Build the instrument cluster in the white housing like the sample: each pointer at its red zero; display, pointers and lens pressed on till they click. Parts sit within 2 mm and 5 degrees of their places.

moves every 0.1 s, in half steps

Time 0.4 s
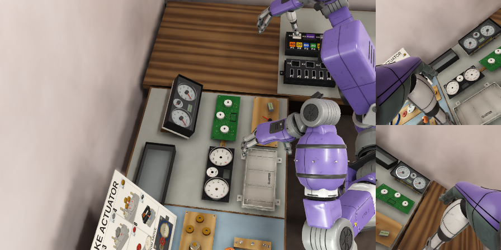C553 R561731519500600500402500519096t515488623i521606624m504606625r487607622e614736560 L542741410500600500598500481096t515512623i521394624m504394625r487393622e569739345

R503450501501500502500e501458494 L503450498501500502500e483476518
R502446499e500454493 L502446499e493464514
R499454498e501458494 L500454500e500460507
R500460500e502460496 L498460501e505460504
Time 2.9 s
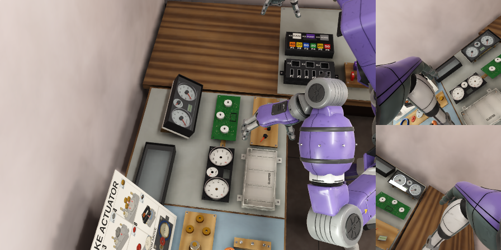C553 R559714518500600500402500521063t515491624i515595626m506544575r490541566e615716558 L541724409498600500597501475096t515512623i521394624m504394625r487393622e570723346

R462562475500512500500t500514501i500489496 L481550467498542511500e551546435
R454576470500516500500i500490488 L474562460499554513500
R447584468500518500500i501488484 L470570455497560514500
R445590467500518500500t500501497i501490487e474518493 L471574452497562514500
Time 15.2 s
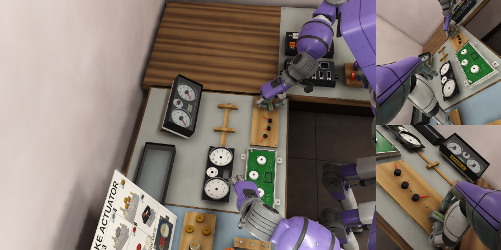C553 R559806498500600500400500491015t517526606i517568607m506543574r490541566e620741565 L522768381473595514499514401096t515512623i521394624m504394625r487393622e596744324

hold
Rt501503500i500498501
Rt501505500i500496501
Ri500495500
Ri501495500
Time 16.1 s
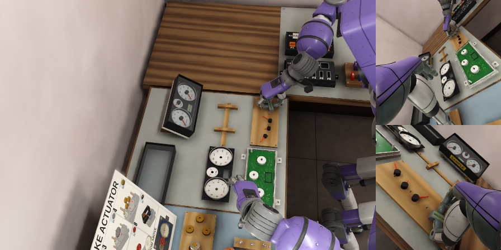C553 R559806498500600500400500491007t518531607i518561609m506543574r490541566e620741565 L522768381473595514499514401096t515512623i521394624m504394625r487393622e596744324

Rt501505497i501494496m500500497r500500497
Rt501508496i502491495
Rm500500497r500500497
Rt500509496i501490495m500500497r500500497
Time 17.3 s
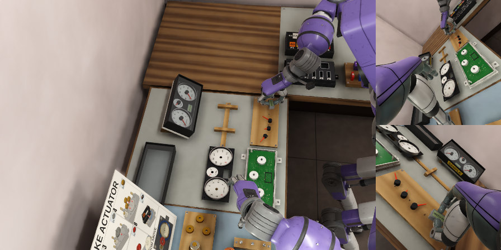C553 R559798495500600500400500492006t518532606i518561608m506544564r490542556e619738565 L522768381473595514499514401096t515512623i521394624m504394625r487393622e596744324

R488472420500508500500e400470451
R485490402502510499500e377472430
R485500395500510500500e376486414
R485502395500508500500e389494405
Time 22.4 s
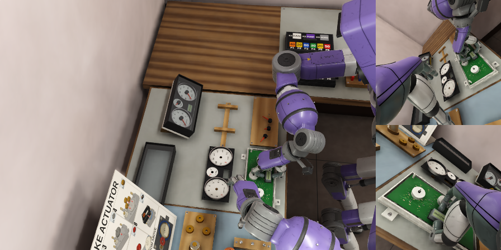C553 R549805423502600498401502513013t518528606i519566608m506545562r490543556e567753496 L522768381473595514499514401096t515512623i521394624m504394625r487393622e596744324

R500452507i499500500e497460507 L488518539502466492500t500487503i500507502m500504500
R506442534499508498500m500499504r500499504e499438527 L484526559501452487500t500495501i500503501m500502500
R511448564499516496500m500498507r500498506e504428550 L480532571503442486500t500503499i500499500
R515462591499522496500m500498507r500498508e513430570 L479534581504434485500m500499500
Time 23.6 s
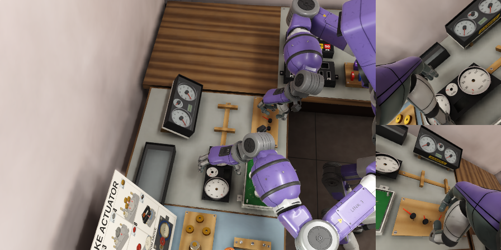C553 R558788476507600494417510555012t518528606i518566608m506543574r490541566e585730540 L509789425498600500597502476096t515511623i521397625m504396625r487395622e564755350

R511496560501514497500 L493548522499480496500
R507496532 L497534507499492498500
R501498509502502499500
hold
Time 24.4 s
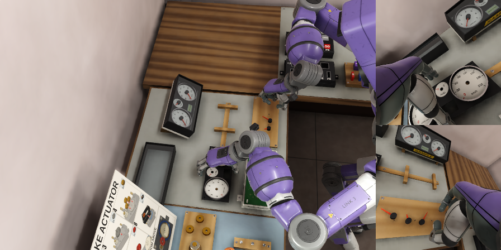C553 R559788484509599494421511560012t518528606i518566608m506543574r490541566e590731546 L509799428500600500599500485096t515511623i521397625m504396625r487395622e562760355

L500532500
L500518500
hold
L500500500501500502500
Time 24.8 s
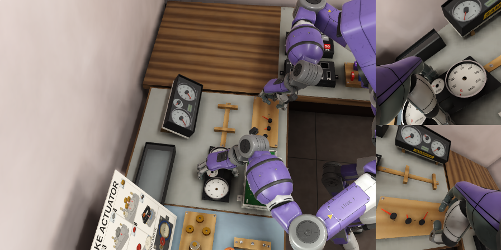C553 R559788484509599494421510560012t518528606i518566608m506543574r490541566e590731546 L509803428500600500599500485096t515511623i521397625m504396625r487395622e563761354

Lt500494501i500501500m500503500r500503500
Lt500492501i500503500m500505500r500505500
Lt500493501i500502500m500505500r500505500
Lt500495500m500505500r500505500
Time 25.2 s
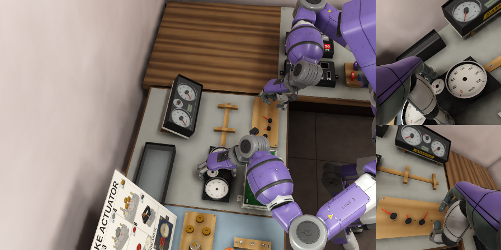C553 R559788484509599494421511560012t518528606i518566608m506543574r490541566e590731546 L509803428499600500599501485088t515505624i521402627m504400625r488400622e563761354

Lt499500500i500494498m500505500r500505500
Lt500501500m500505500r500505500
Lm500501500r500505500
Lt500490501i500498499r500501500
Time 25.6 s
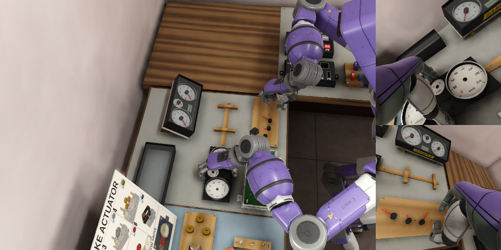C553 R559788484509599494421511560012t518528606i518566608m506543574r490541566e590731546 L509803428499600500599501485089t515506624i521401626m504404625r488405621e563761354

Lt500483502i500503501m500503500
Lt500478501i500505501m500505500r500501500
Lt500482501i500505501m500506500r500505501
Li500506501m500508500
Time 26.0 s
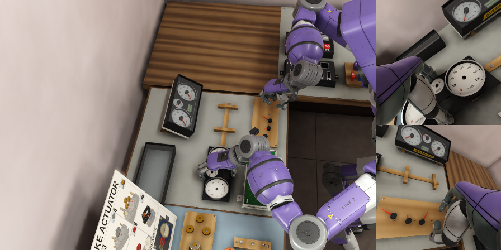C553 R559788484509599494421511560012t518528606i518566608m506543574r490541566e590731546 L509803428499600500599501485084t516501625i521402626m504403625r487404621e563761354

hold
Lt499484501
Lr501504500
L500498500
L500484500
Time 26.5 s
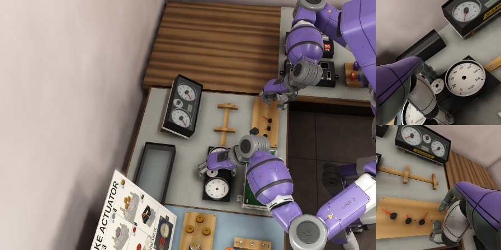C553 R559788484509599494421511560012t518528606i518566608m506543574r490541566e590731546 L509803428499600500599501485084t516501625i521402626m504403625r488404621e563761354

L502468499
L511454498
L524448496
L552458492t498483500
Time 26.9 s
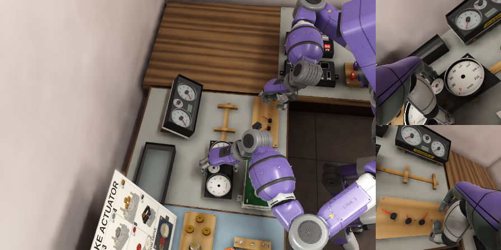C553 R559788484509599494421511560012t518528606i518566608m506543574r490541566e590731546 L511794428499600500599501485084t516501625i521402626m504403625r488405621e563758353

L580480490e517488472
L593494489e521490470
L595500488
L592504487
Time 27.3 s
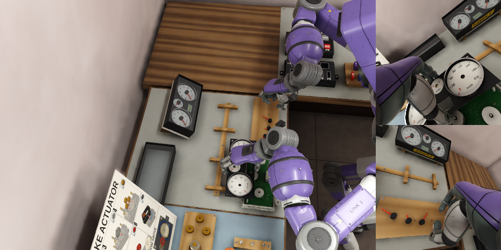C553 R559788484509599494421511560012t518528606i518566608m506543574r490541566e590731546 L529792425499600500599501485083t515501624i521402626m504403625r488405621e567756347

L586508489
L561518491
L533528495
L512522499
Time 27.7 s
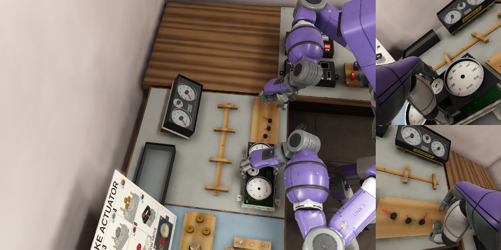C553 R559788484509599494421511560012t518528606i518566608m506543574r490541566e590731546 L542795423499600500599501485084t515501624i521402626m504403625r488405621e570758344

hold
L500502500
hold
L500500500499500498500
L501502502496500501500
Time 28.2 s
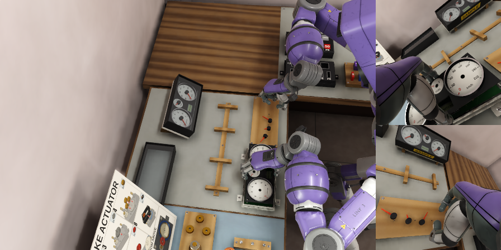C553 R559788484509599494421511560012t518528606i518566608m506543574r490541566e590731546 L543796423500600500599500485084t515501624i521402626m504403625r488405621e570759344

L501506502491502501500
L501508502489502502500
L500508500489502502500
L500508500491502501500
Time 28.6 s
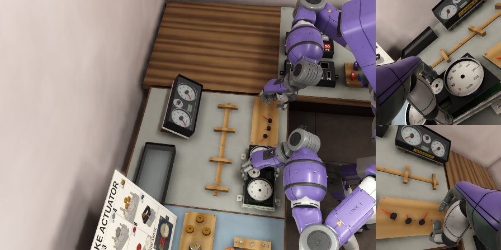C553 R559788484509599494421511560012t518528606i518566608m506543574r490541566e590731546 L543798423498600493599501484084t515501624i521402626m504403625r488405621e568760347

L501510502493502500500
L501514502496500501500
L500516500
L500510500
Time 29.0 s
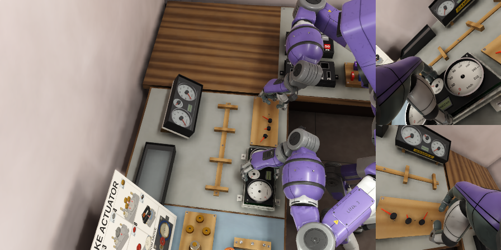C553 R559788484509599494421511560012t518528606i518566608m506543574r490541566e590731546 L543801424498599490599500483084t515501624i521402626m504403625r488405621e567761349

hold
Lt500484501m501508500r499503501
hold
Lt500488501i500505501m501506500r499502500
Lt500496500i500502500m500502500r500501500
Lt500501500i500499500m499499500r501499500
Lt500501500i500498500m499499500r501498500
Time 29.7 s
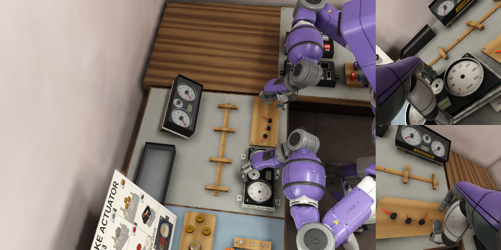C553 R559788484509599494421511560012t518528606i518566608m506543574r490541566e590731546 L543801424498599490599501483086t515502624i520401626m504402625r488405622e567762349

Lt500501500i500498500m500498500r500498500
Lt500502500i500498499m500498500r500497500
Lt500503500i500498499m500497500r500496500
Li500497499r500497500
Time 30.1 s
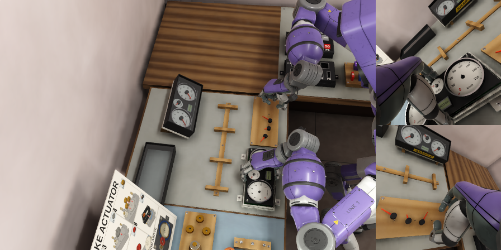C553 R559788484509599494421511560012t518528606i518566608m506543574r490541566e590731546 L543801424498599490599500483091t515506624i520400626m504399625r488401622e567762349

L500502500
Li500496499
Li500496499
hold
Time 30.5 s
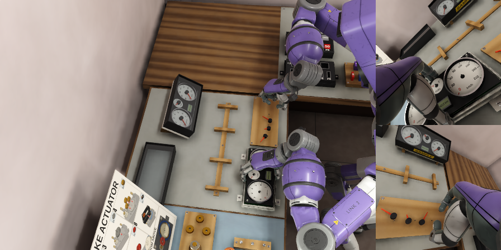C553 R559788484509599494421511560012t518528606i518566608m506543574r490541566e590731546 L543801424498599490599500483095t515507624i520396625m504398625r488399622e567762349

Lt500502500i500499500r500497500
Li501500500
Li501502500r500498500
L500496500i500502501e497490499
L500478500
L498456497500504500500
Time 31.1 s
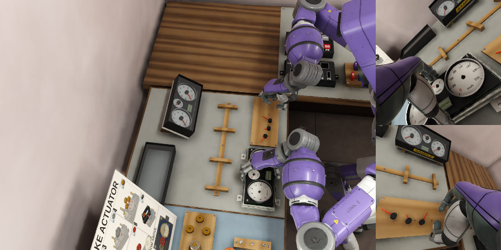C553 R559788484509599494421511560012t518528606i518566608m506543574r490541566e590731546 L543799423498599490599500483095t515508624i521398625m504398625r488397622e567760349

L493438486499516503500
L486432468499528506500
L479442449500544507500
L471458438501558509500
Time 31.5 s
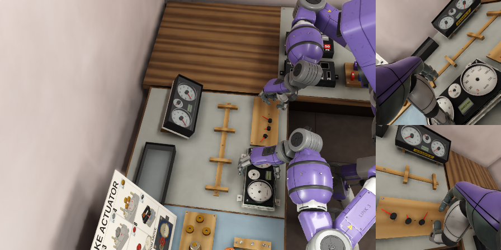C553 R559788484509599494421511560012t518528606i518566608m506543574r490541566e590731546 L540786417493599490593503464095t515508624i521398626m504398625r488397622e575752338

L469468434501564509500
L469468432499564510500
L468466430501564512500
L465466429501564512500
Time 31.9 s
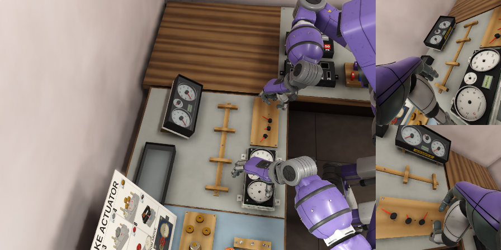C553 R559788484509599494421511560012t518528606i518566608m506543574r490541566e590731546 L533779403482598496566509426095t515508624i521398626m504398625r488397622e596745324

L465466429501564512500
L466470431501562512500
L467470436501562512500
L469470439499560510500
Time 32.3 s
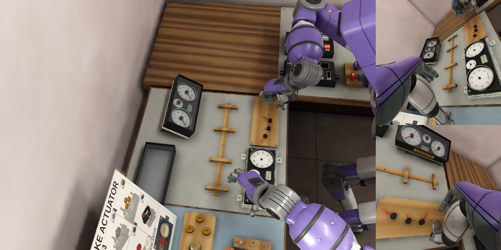C553 R559788484509599494421511560012t518528606i518566608m506543574r490541566e590731546 L525772389474596506526513404095t515508624i521398626m504398625r488397622e602742322

L476474453500550507500
L485482467502536506500
L492492481501520504500
hold
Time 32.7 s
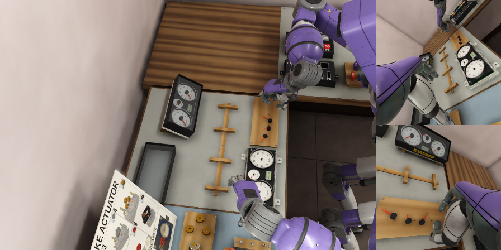C553 R559788484509599494421511560012t518528606i518566608m506543574r490541566e590731546 L522768381472595515498515401095t515508624i521398626m504398625r488397622e597744324

hold
hold
hold
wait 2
R499502498
